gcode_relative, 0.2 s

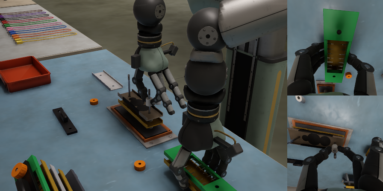R 426 129 106, 1 1 -100, -25 97 0, 12, tips 0 -17 144, 23 95 135, 0 13 146, -23 96 135. L 460 379 38, 1 0 -100, 100 -1 1, 46, tips 0 34 145, 23 -30 146, 0 -30 146, -23 -30 147. Base. Camera 813 776 488, -44 -78 -45, -87 50 -1

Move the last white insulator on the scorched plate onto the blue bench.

T1 G91 G1 X0.1 Y-0.5 Z31.1 A0.0 B0.0 C0.0 S0.0
T1 M100 (index) 0.0 -3.5 2.1
T1 M100 (ring) 0.0 -3.2 1.8
T2 G91 G1 X0.0 Y0.0 Z0.0 A0.0 B0.0 C0.0 S31.2
